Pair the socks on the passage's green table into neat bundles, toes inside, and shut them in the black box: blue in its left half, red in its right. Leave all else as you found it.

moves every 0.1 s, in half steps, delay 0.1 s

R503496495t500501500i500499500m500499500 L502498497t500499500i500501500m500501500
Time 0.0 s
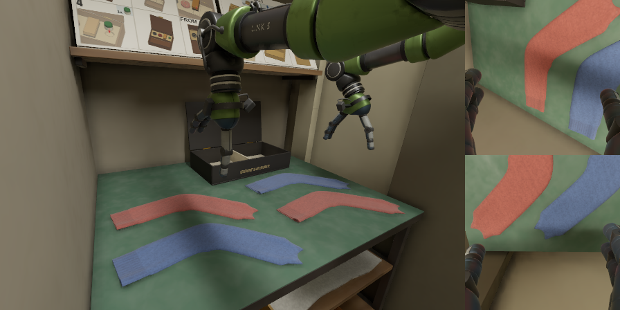C518 R601542432500600500441500581126t500425646i512574647m488574647e633455376 L490537375472588539551548429126t500575645i512426647m488426647e548474295

R501500494501496503500 L506498501502504501500
R498504496503492507500 L513500510501512503500
R493514496505480515500t500503501i500498501m500498501 L525502525501526506500t500497501i500502501m500502501
R487524499507468523500t500511504i500492503m500492503 L541502540504540509500t500489504i500509503m500509503
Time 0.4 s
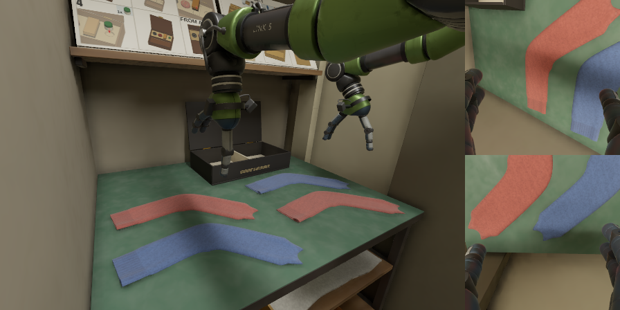C518 R600542432498600501439498579126t500426646i512572647m488572647e633456376 L491537376473587540548548427126t500574646i512427647m488427647e548475295

R483532497510454530500t500504500i500496500m500496500 L560504552504556512500t500495500i500505500m500505500
R481536493513442532500t500502499 L576506559505570515500i500503499m500503499
R484534488513434532500i500500498m500500498 L585508560501578517500i500500498m500500498
R486530484514432530500t500502499i500498499m500498499 L589510558501580517500t500498499i500502499m500502499
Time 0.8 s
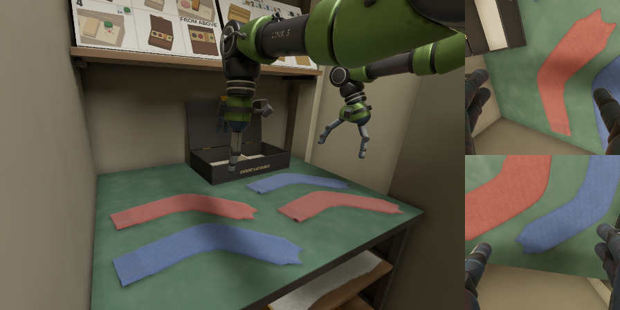C518 R596548432480598503421482558118t500432646i512567648m488567648e637466370 L502538385483585550516553417118t500568646i512433647m488433647e552475297

R493526481515430526500t500503499i500497499m500497499 L590510552498580518500t500496500i500504500m500504500
R499522476516430524500t500504500i500495500m500495500 L593512544497580517500t500495500i500505500m500505500
R505518473516428520500t500506500i500497500m500497500 L593512537496580518500t500496500i500504500m500504500
R513516468517428515500t500510502i500493502m500493502 L592512529493580519500t500496500i500505500m500505500
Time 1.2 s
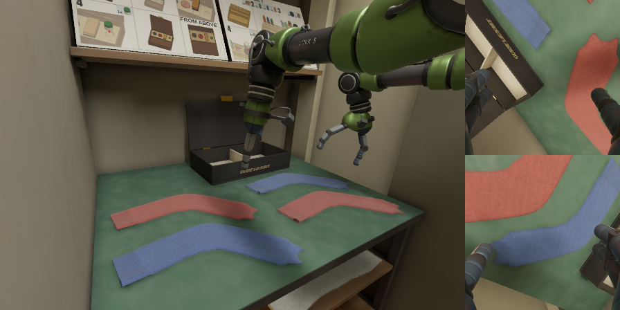C518 R594553429464593499408465518111t500435646i512563647m488563647e642476361 L518541395500585553470551419110t500564646i512437647m488437647e559476300

R521512466518428509500t500503500i500497500m500497500 L591512524492578521500t500491500i500504500m500504500
R527508465518428504500t500504499i500490499m500490499 L588514517489578521500t500496500i500505500m500505500
R532506464521428501500t500508499i500491499m500491499 L585516511487578520500t500493500i500505500m500505500
R538504462520430498500t500502500i500500499m500500499 L583514507486578522500t500493501i500507501m500507501
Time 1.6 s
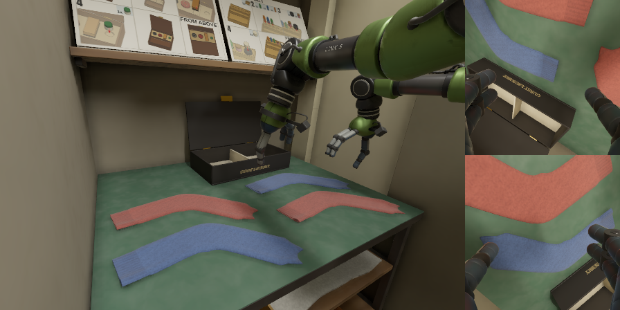C518 R598555423461592492412460474097t500442646i512556647m488556647e648485351 L534543399513588545429540442098t500557646i512442647m488442647e565477301

R544500464520430494500t500512501i500493501m500493501 L579514502485578524500t500498500i500503500m500503500
R547496466521430489500t500503500i500496500m500496500 L574514499485576524500t500496500i500505500m500505500
R553492467523432486500t500506499i500496500m500496500 L569514496484576525500t500495499i500504500m500504500
R558490468522434483500t500506499i500494500m500494500 L565512494483576527500t500493500i500505500m500505500
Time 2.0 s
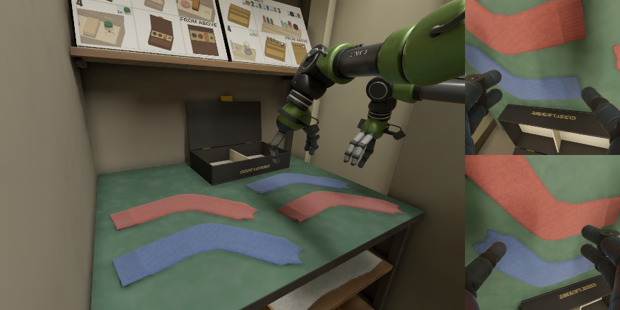C518 R605555417469594488431469435082t500450646i512550647m488550647e655491340 L548546399518594529406525479087t500552646i512448647m488448647e572478302

R563484471523434479500t500502500i500497500m500497500 L561510493482574529500t500499500i500503500m500503500
R565480475525436475500t500505500i500495500m500495500 L556508493481574531500t500495500i500510500m500510500
R563476478523440474500t500505500i500496500m500496500 L550506491481568531500t500491500i500511500m500511500
R560474483523446474500t500504500i500495500m500495500 L543504492483562527500t500496500i500502500m500502500
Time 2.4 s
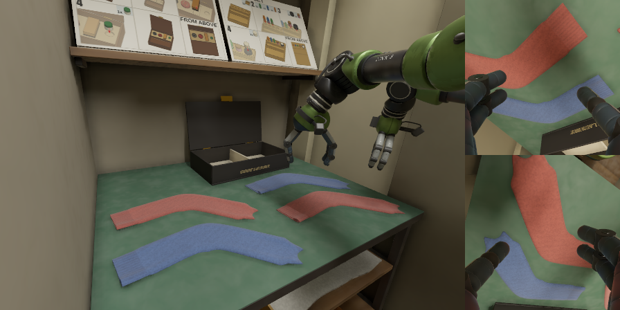C518 R617553413486599493459488409074t500455646i512546647m488546647e662496328 L559548398510599511403507522075t500547646i512455647m488455647e578478302

R548474487518458478500t500505500i500495500m500495500 L532500494486550522500t500486498i500509499m500509499
R535480489515472483500t500504500i500495500m500495500 L519500496490536515500t500496499i500504499m500504499
R520486494508484491500t500504500i500495500m500495500 L509498496494520510500t500490498i500510499m500510499
Rt500503500i500497500m500497500 L505500496t500502500i500501500m500501500
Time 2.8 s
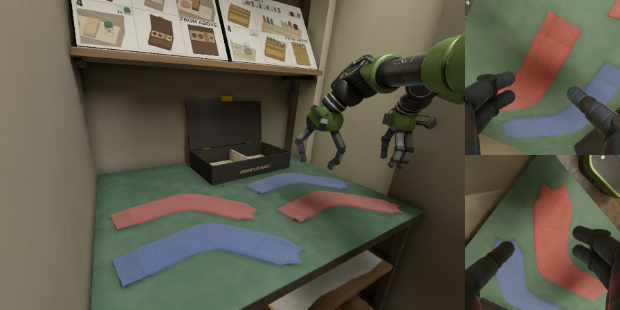C518 R625549411499600501482501402063t500460646i512540647m488540647e667498319 L564549397499600502413498548056t500536645i512463646m488463646e583479301

Rt500511498i500491499m500491499
Rt500505499i500497499m500497499 Lt500504501
Rt500498500i500499500m500499500
R500498496i500503500m500503500
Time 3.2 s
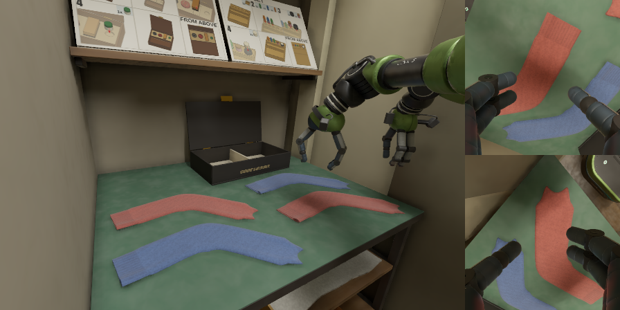C518 R626549411500600502484502401049t500468645i512534646m488534646e668498318 L564549397497600501414497550057t500538645i512464646m488464646e583479302

hold
hold
R499498494 L499496494
R500498493
hold
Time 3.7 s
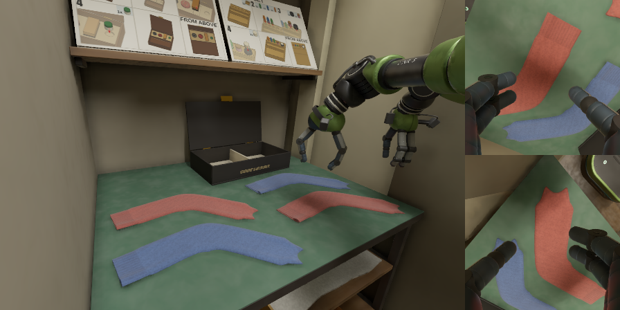C518 R626549411500600502483502401058t500462645i512537646m488537646e668498318 L564549396497600501414497550058t500538645i512463646m488463646e583479301

hold
hold
hold
B505503498
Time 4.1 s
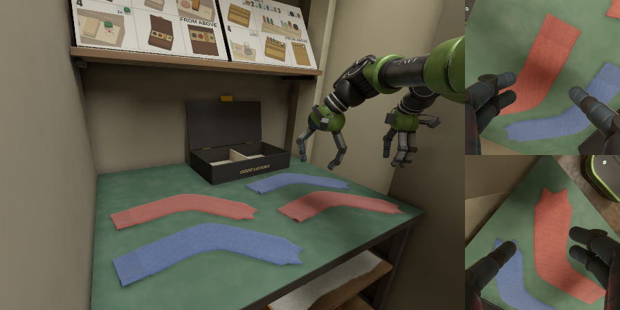C518 R626549410500600502483502401058t500462645i512537646m488537646e668498318 L564549396497600501414497550058t500538645i512463646m488463646e583479301

B514508495
B525514492
B535519490
B542522487
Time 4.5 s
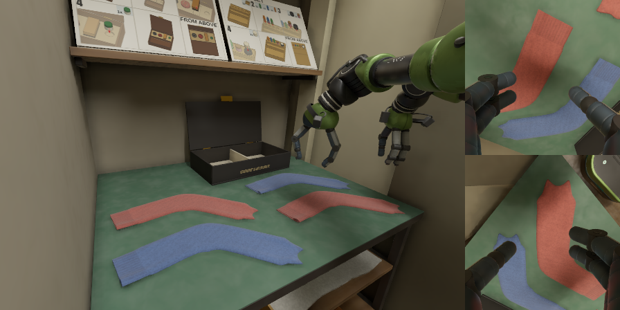C518 R622548413500600502482502402058t500462645i512537646m488537646e663498320 L559548401497600501414497552058t500538645i512463646m488463646e578479305

B547525485
B548526485
B547525485
B543522486
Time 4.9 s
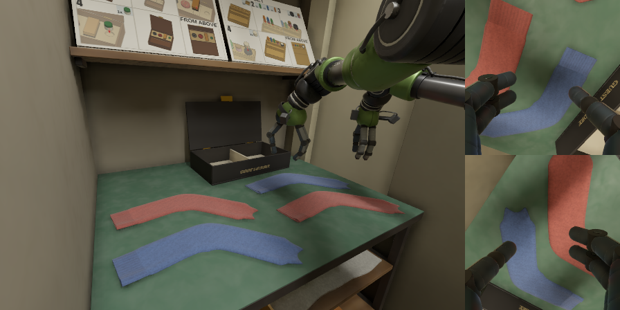C518 R606549426501600502477502403058t500462645i512537646m488537646e645498330 L543549416498600501417498555058t500538645i512463646m488463646e559479318

B536519488
B528515491
B518510494
hold
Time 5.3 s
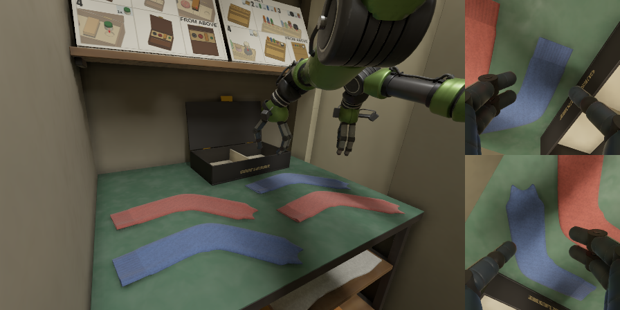C518 R597549434501600502474502403058t500462645i512537646m488537646e632498337 L534549426498600501419498558058t500538645i512463646m488463646e545480328

hold
hold
hold
R496500503
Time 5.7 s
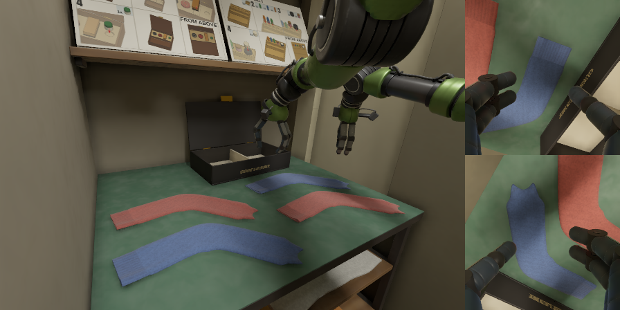C518 R598548433500600502474502403058t500462645i512537646m488537646e630498338 L535548426497600501419497558058t500538645i512463646m488463646e544480329

L493502501
hold
hold
hold
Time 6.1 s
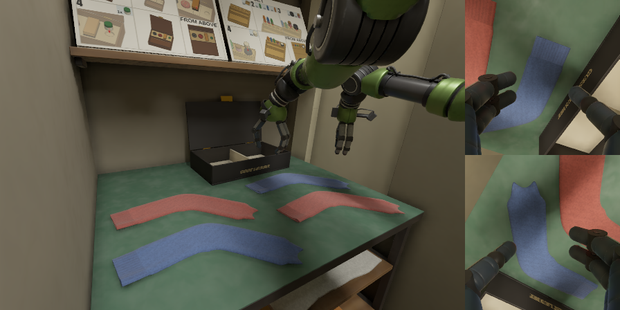C518 R596549435500600502474502403058t500462645i512537646m488537646e630498338 L533549426498600501419498558058t500538645i512463646m488463646e544479330

hold
hold
hold
hold
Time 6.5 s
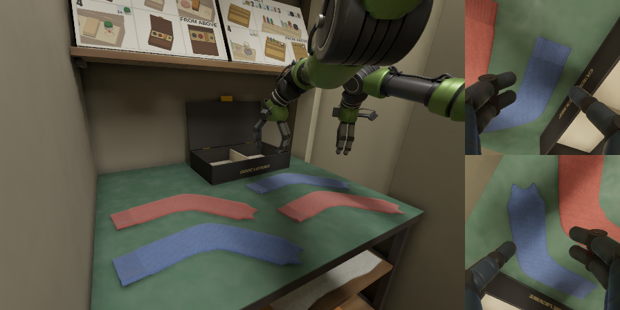C518 R597548434500600502474502403058t500462645i512537646m488537646e630498338 L534549426498600501419497558058t500538645i512463646m488463646e544480330

R499502497 L499502497
R500514496e499514502 L500514496e499514502
R500530496e499532502 L500530496e499532502
R500548496e498548504 L500548496e498544504
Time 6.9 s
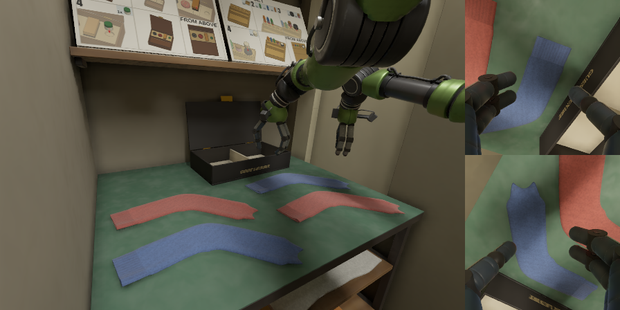C518 R597550434500600502474502403058t500462645i512537646m488537646e630499338 L534550426498600501419497558058t500538645i512463646m488463646e544480330

R499560497e498552504 L499560497e499548506
R498560499e498552504 L498560499e499548506
R500554500e498552504 L498554499e500550504
R501550498e498552504 L499552497e501550503
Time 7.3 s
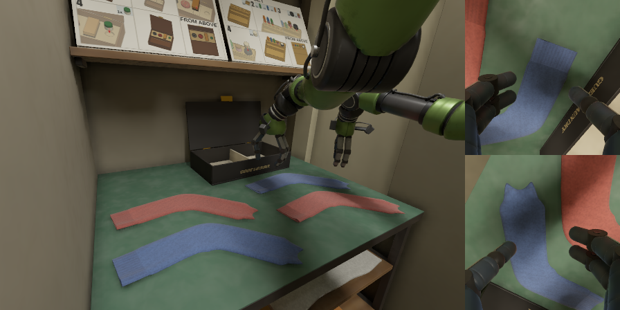C518 R597561434500600502474502403058t500462645i512537646m488537646e630507338 L534561426498600501419497558058t500538645i512463646m488463646e544488330

R500548496e499552502 L500548496e499550502
R500548496e499550502 L502548496e499550502
R499544497e498550504 L501544498e499550502
R499534497e498548504 L499534497e499548502
